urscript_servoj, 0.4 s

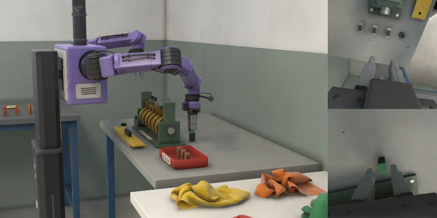R joints 99 32 62 89 -58 -80 -96, 537 -146 892, 0 0 -100, -14 -99 0, 34. L joints 124 75 69 116 -37 -120 -13, 430 326 1081, 0 0 -100, -100 7 0, 30. Torso joints 780. Base. Camera -384 -2103 1356, 36 92 -17, 93 -37 0
servoj([1.7358, 0.5575, 1.0831, 1.5573, -1.0177, -1.3965, -1.6713]) # right
rq_move(162) # right
servoj([2.1679, 1.3127, 1.1983, 2.0332, -0.6371, -2.0862, -0.2264]) # left
rq_move(175) # left
set_torso([0.780])
set_base([0.000, 0.000, 0.0000])

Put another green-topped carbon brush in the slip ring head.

servoj([1.7024, 0.5472, 1.0669, 1.5405, -1.0537, -1.3441, -1.6595]) # right
